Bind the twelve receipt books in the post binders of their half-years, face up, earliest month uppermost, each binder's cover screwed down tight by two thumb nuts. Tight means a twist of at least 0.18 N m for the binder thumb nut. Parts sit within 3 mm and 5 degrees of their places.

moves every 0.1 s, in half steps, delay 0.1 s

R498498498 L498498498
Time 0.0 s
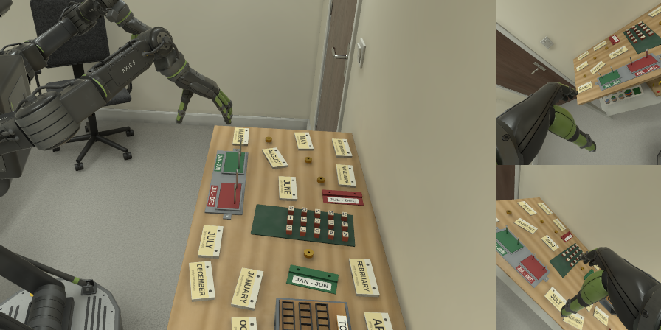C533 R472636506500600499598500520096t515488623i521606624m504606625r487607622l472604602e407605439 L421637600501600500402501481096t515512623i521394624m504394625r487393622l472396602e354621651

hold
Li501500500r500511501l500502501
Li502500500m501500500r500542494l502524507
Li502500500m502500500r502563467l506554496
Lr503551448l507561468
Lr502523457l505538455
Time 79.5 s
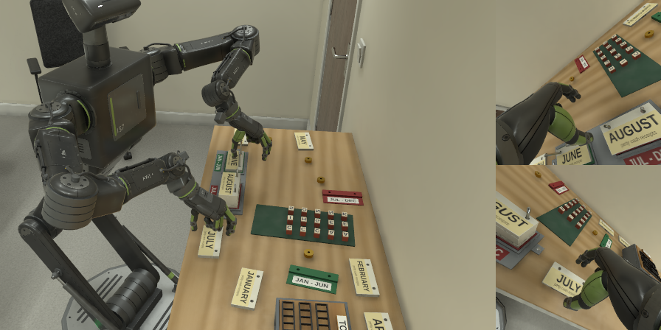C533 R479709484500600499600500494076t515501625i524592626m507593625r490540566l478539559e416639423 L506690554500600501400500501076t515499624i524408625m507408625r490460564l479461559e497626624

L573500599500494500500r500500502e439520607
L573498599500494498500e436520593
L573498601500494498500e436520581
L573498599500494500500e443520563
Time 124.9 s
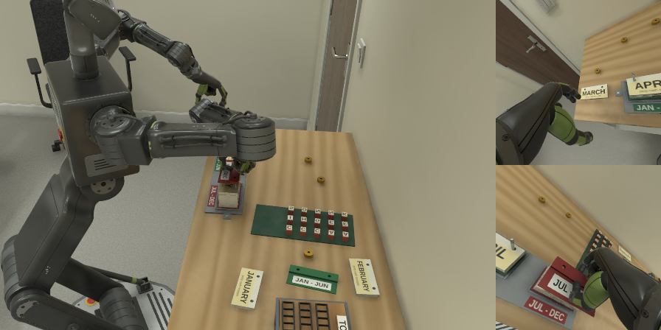C533 R494696534494600500600506495010t518529606i518564608m506545563r490542556l478542551e504629468 L469684621500600500411500454073t515497624i524409625m507409625r490460566l479461560e386626656

R500512500500496498500
R500512500
R498514498
R498516498
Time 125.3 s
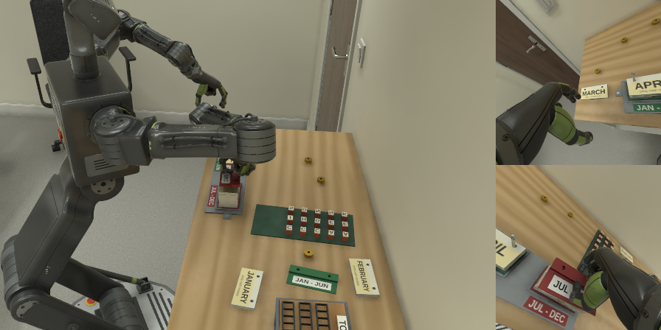C533 R495699534495600500600505497010t517529606i518564608m506545563r490543556l478542551e504630468 L469684621500600500411500454073t515497624i524409625m507409625r490460566l479461560e386626656

R498510498
R498504498
hold
hold
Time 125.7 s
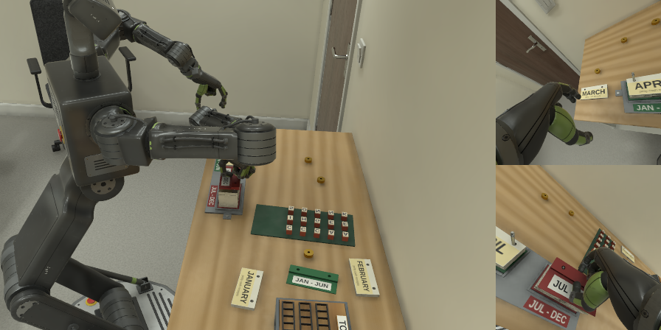C533 R495701534495600500600505497010t517529606i518564608m506545563r490543556l478542551e504632469 L469684621500600500411500454073t515497624i524409625m507409625r490460566l479461560e386626656

R500504498
R500512498
R498516498
R498512500
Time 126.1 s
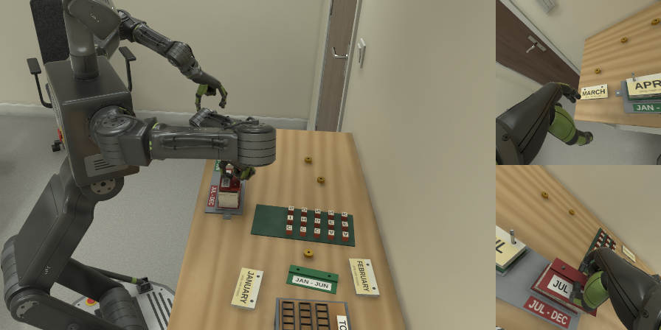C533 R495703533495600500600505497010t517529606i518564608m506545563r490543556l478542551e504633469 L469684621500600500411500454073t515497624i524409625m507409625r490460566l479461560e386626656

R498508498
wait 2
Rt500503499i501495498
R500504498t500500501i500499500
Rt500498500i500502500
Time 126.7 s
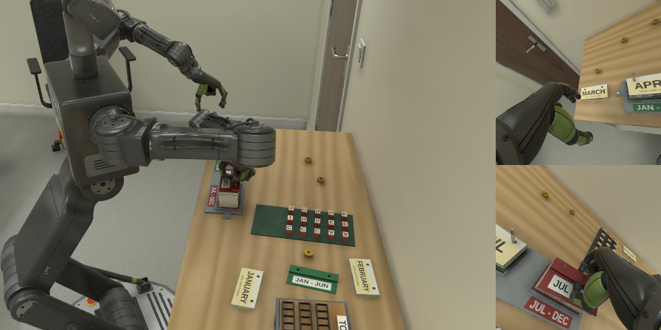C533 R495704534495600500600505497010t517529606i518565607m506545563r490543556l478542551e505634469 L469684621500600500411500454073t515497624i524409625m507409625r490460566l479461560e386626656

R500500498t499495502i499504500
R498492498t499491501i499510500m500499503r500499502l500499501
R498480496t499489501m500499507r500497503l501498505
R500458498t500493500i499505500m500498507r500498506l500499503
R498444498t500498500m500500506r500499504l501499505e496464490
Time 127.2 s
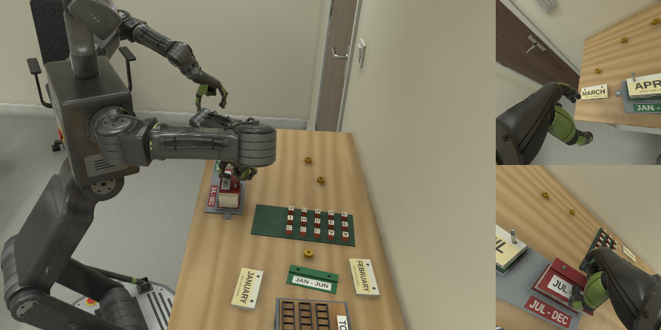C533 R495702534495600500600505497023t516521607i517573608m506544566r490542557l478541553e504633469 L469684621500600500411500454073t515497624i524409625m507409625r490460566l479461560e386626656

R498450498m500500504l501499504e496466490
R498466498m500500503r500500502e496480496
R500482498m500500502r500500502l500499502e498490496
Rr500500502
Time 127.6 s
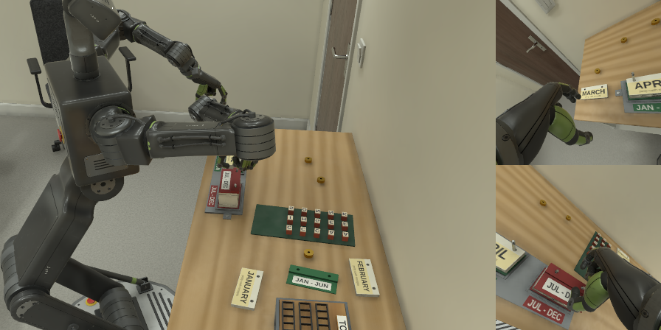C533 R494693533495600500600505497025t516519607i516574608m506543573r490540562l479539558e503627467 L469684621500600500411500454073t515497624i524409625m507409625r490460566l479461560e386626656

Rr500500502l500500501
Rr500500502
Rr500500502 B501501500
B504509500
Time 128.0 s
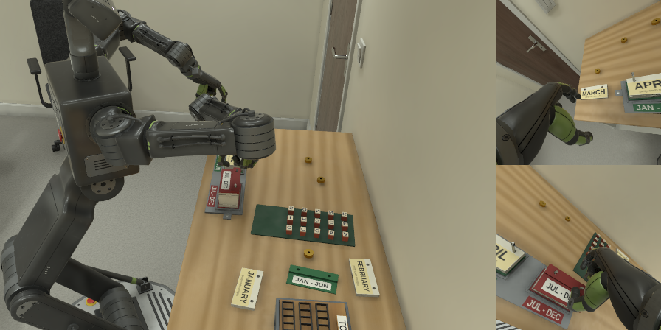C533 R495692533495600500600505497025t516519607i516574608m506544574r490540565l478539559e503626467 L469684621500600500411500454073t515497624i524409625m507409625r490460566l479461560e386626656

B509521500
B514530500
B514529500
B509518500
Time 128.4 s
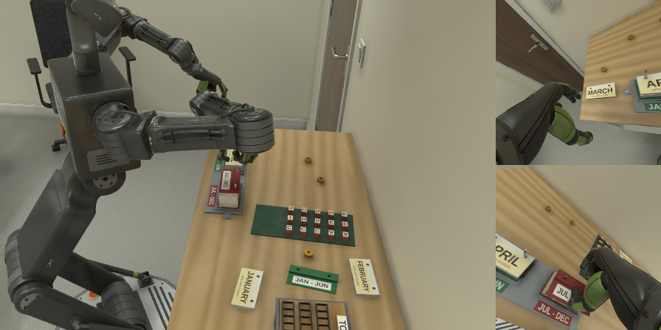C533 R494692543495600500600505497025t516519607i516574608m506544574r490540566l478539559e503626475 L469684631500600500411500454073t515497624i524409625m507409625r490460566l479461560e385626664

hold
hold
hold
hold
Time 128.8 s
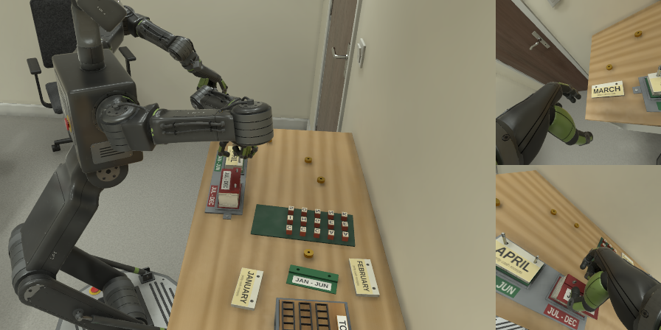C533 R494692546495600500600505497025t516519607i516574608m506544574r490540566l478539559e503626479 L469684633500600500411500454073t515497624i524409625m507409625r490460566l479461560e386626669

hold
hold
hold
hold
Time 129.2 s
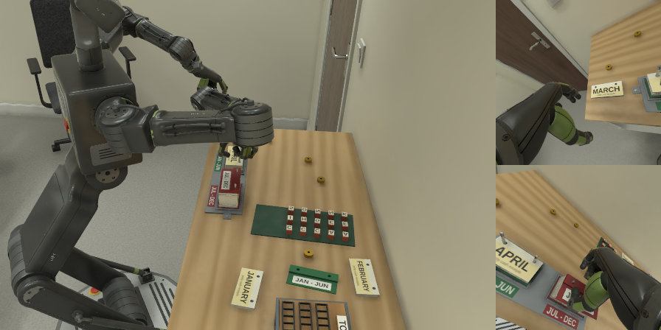C533 R494692547495600500600505497025t516519607i516574608m506544574r490540566l478539559e503626480 L469685635500600500411500454073t515497624i524409625m507409625r490460566l479461560e385626669

hold
R500498494 L500498494
R509498486 L510502496500506500500t500501500i500498500m500498500
R525498473 L526508495500514500500
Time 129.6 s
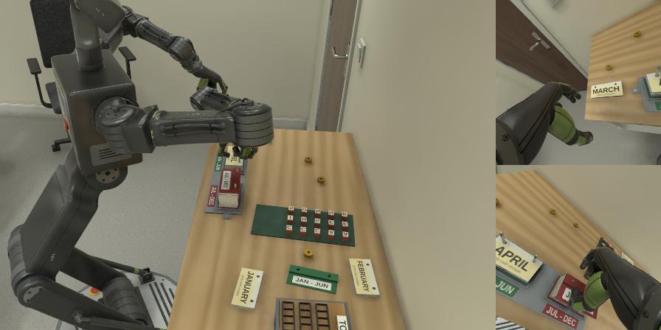C533 R494692546495600500600505498025t516519607i516574608m506544574r490540566l478539559e503626480 L469684634500600500411500455073t515497624i524409625m507409625r490460566l479461560e385626669

R546500448 L549516488500526500500t500501500
R564500425500500498500 L571524481500536500500
R578500408e450512380 L583532476500544500500
R581498404502500498500 L583540476500544498500
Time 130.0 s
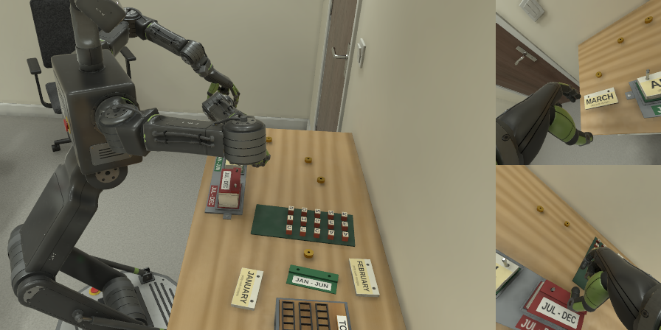C533 R505692534495600500600505497025t516519607i516574608m506544574r490540566l478539559e499628464 L481689631499600500403499475076t515498624i524408625m507408625r490460566l479461560e393627668

R581498404502500496500 L571552483500538498500
R581498404 L555560487500530498500e553526483
R581498404 L534564492500520498500e541528486
R582498406500502496500 L518562495500512498500e528532491
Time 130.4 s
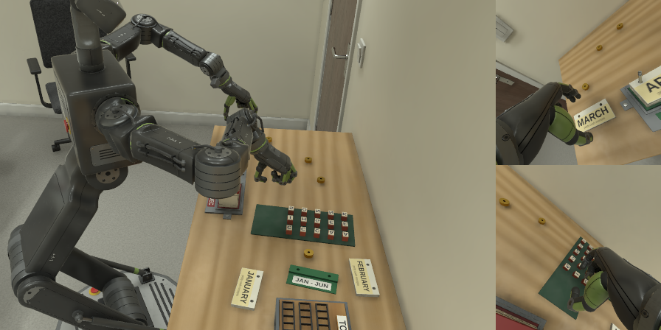C533 R524692513496600501600504497025t516519607i516574608m506544574r490540566l478539559e485633441 L496701628499600500400499501076t515498624i524408625m507408625r490460566l479461560e405632664

R582498406 L506550500e514526495
R582498406 L500534500
R582496406498500496500 L498516500
R580496406
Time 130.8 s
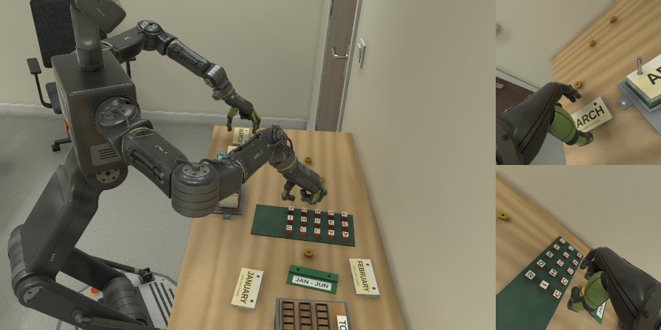C533 R542693493497600501600503496025t516519607i516574608m506544574r490540566l478539559e475637431 L498710627500600500400500504076t515498624i524408625m507408625r490460566l479461560e409637663

R579498404
R582498406500502496500
R580502408
R576508412
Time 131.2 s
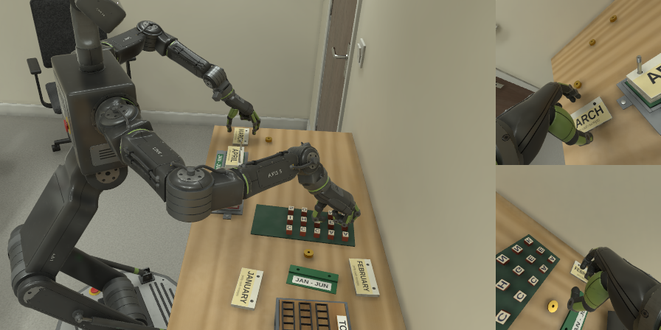C533 R559693472498600500600502496025t516519607i516574608m506544574r490540566l478539559e472638429 L498711627500600500400500504076t515498624i524408625m507408625r490460566l479461560e409637663

R568522421500500496500
R557538435
R538554454
R523562473498500498500
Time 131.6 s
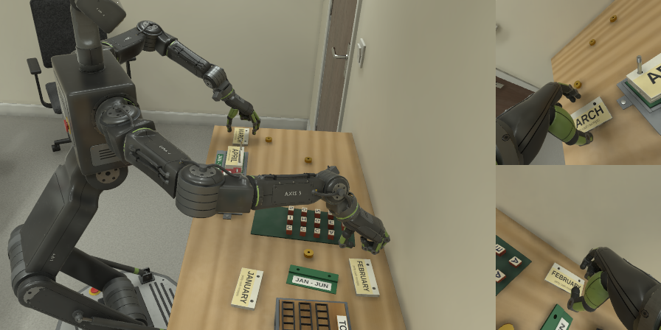C533 R573700456499600501600501496025t516519607i516574608m506544574r490540566l478539559e477638433 L498711627500600500400500504076t515498624i524408625m507408625r490460566l479461560e409637663

R510556490
R500542500
R496522502
hold
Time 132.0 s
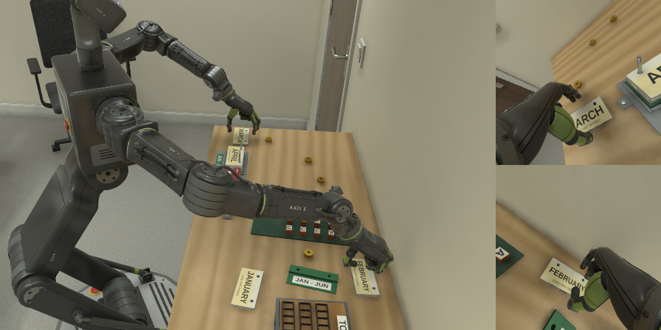C533 R576711453500600500600500496025t516519607i516574608m506544574r490540566l478539559e480640436 L498711627500600500400500504076t515498624i524408625m507408625r490460566l479461560e409637663

hold
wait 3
R496496504
hold
hold
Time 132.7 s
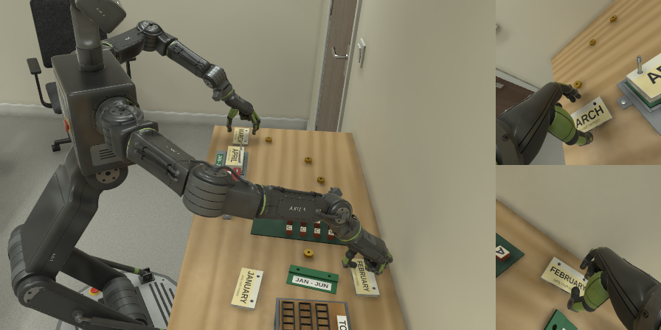C533 R576711454500600500600500496025t516519607i516574608m506544574r490540566l478539559e481641436 L498711627500600500400500504076t515498624i524408625m507408625r490460566l479461560e409637663

hold
Rt500500501i500501502m500500501
Rt501497507i500506509m499500510
Rt501487515i501518516m498511532
Rt500476516i503526514m499540547
Rt500474509i505520507m500553539
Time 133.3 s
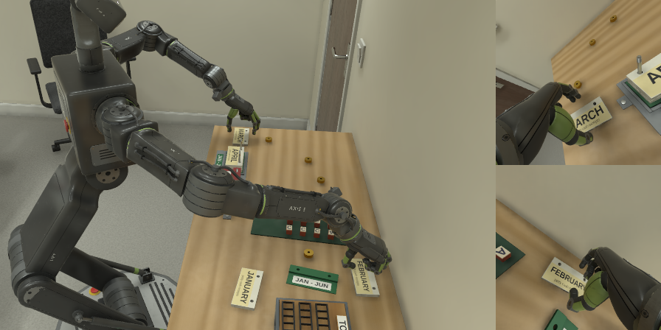C533 R576711454500600500600500496034t517515615i516583618m506544587r490540566l478539559e481641436 L498711627500600500400500504076t515498624i524408625m507408625r490460566l479461560e409637663

Ri506508501m502546517
R498496502t498492498i505504499m502528502
Rt498497499m501514499
hold
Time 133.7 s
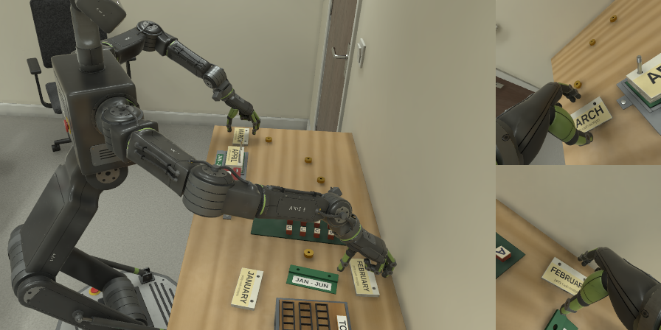C533 R576711454500600500600500496096t517489624i523603625m506600625r490540566l478539559e481641436 L498711627500600500400500504076t515498624i524408625m507408625r490460566l479461560e409637663

hold
hold
R500504506t500507501i500490501m500492500 L496508502t500498500i499501500
R503510512500498500500t500512501i500485501m500487500 L496518502t500494500i499503500m500503500l500500499
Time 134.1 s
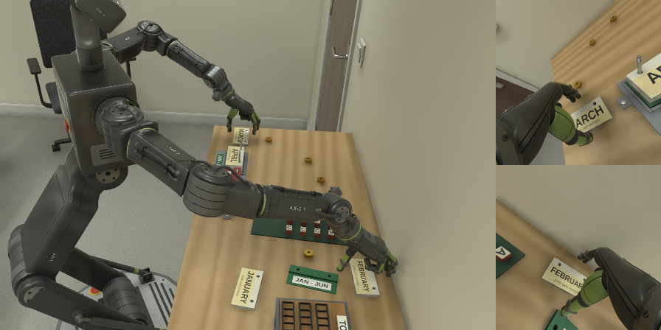C533 R576711454500600500600500496096t515488623i524605624m506606625r490540566l478539559e481641436 L498711627500600500400500504076t515498624i524408625m507408625r490460566l479461560e409637663

R503518512t500515501i500486500m500487500 L498524502500502500500t500497500i500504500m500504500l499500500
R500522508t500511500i500496500m500489500 L498524500t500494500l500500499
R500520504500498498500i500497500m500495500 L496522500t500501500l500500501
R498516500t500503500i500497500m500499500 L496516500t500501500l501500500
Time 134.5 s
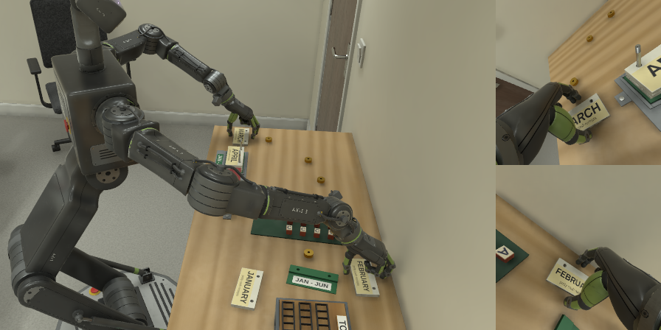C533 R577716456500600500600500497072t515504624i524591625m506590625r490540566l478539559e483642438 L498716627500600500400500505067t515493624i524411625m507411625r490460566l478461559e410640663

R496508500t500501500i500498500m500499500 L498508502
hold
Rm500498500
hold
Rt500507500i500494500m500494500 L496506500t500493500i500507500m499506501
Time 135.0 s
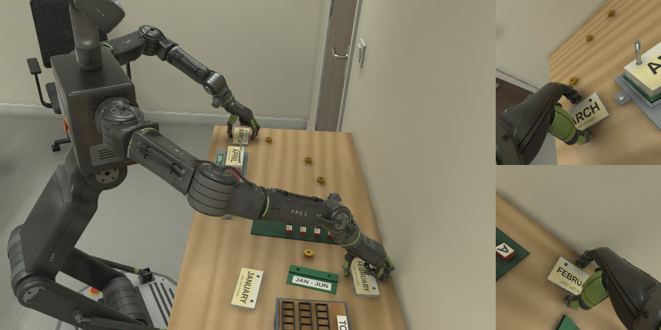C533 R577717456500600500600500498069t515505624i524589625m506589625r490540566l478539559e483642439 L498717627501600500400501505068t515495624i524412625m507412625r490460566l479461559e410641663

Rt500513500i500488500m500488500 Lt500487500i500513500m500512501
R496502500i500488500m500488500 Lt500498500i500501500m500502500
R498504500t500504500i500499500m500499500 Lt500493500i499502500m500504500r500500499l500500499
Rt501509500i500498500m500499500r500500499l501500499 Lt500488499i499504499m500505499r500500497l500500497
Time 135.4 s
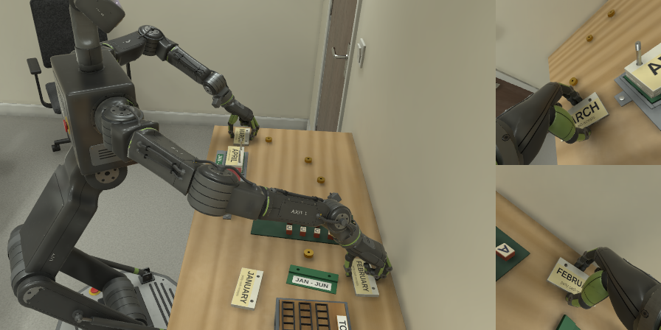C533 R577717456500600500600500498054t515510624i524579625m506579625r490540566l478539559e483642439 L498717627501600500400501505056t515489624i524418625m507417625r490460566l479461559e410641663

Rt501515499i499496500m500497500r500500497l501500497 Lt501485498i499507499m500508499
Rt501517498i499494499m500495499 L496502502r500500497l501500497
R498504500t501517498i499492499m500494499r500500497 L496490502t501485498i500508500m500507499r500500497l501499497
Rm500493499r500500497l501501498 L496470500
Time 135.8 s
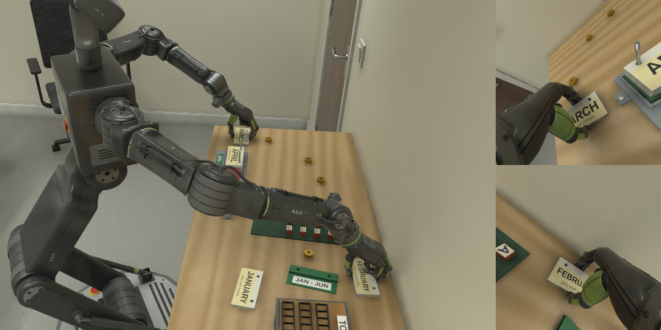C533 R577717456500600501600500498052t515512624i523579625m506579625r490540563l479539557e483643439 L498717627500600500400500505052t515485624i524419625m507419625r490460562l479461556e410641663

Ri500492499l501501498 L498436494m499508499r500500497l500500498
Rr500500497l500500498 L497412486l500500498e492452502
Rl500500498 L496404466r500499497l500500498e502446496
Rr500501497l500500498 L493412444e511450489
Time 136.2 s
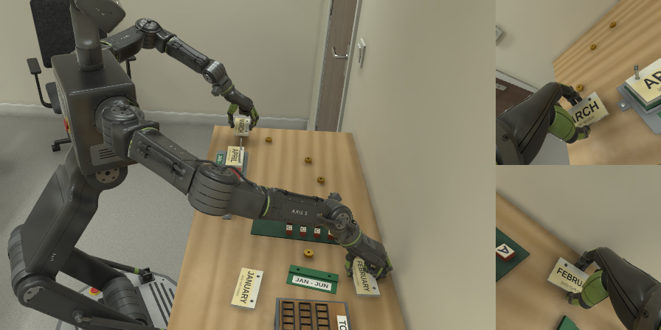C533 R577717456500600500600500498051t514512624i524578625m506579625r490540560l479540554e483642439 L497703626500600500400500505051t515486624i524419625m506419625r491460559l479460553e409635663

L490434416
Rr500501498l500501498 L487456399i499508499m500507499r499499499l500499499
L486478385
L486492383
